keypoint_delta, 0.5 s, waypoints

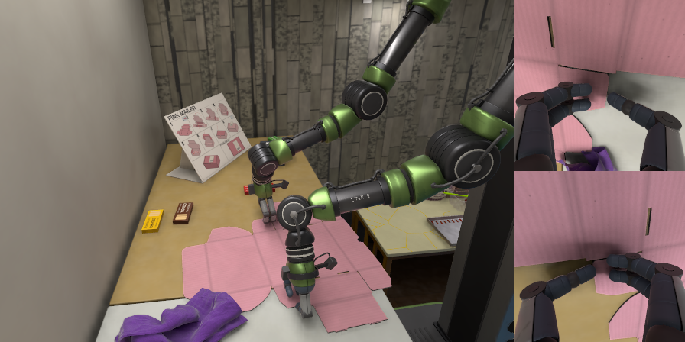R 10 643 962, 10 98 -18, 21 -19 -96, 14, tips 0 -13 127, 12 18 130, -12 19 130. L 70 635 606, -5 98 20, 21 20 -96, 20, tips 0 19 131, 12 -18 131, -12 -18 131. Base. Camera 643, -2 43 90, 100 4 0

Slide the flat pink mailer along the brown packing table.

R504502501495505520504495476t500475510i500500500m500498501 L500499497502501496500499504t500500498i500500500m500500500 B500500500
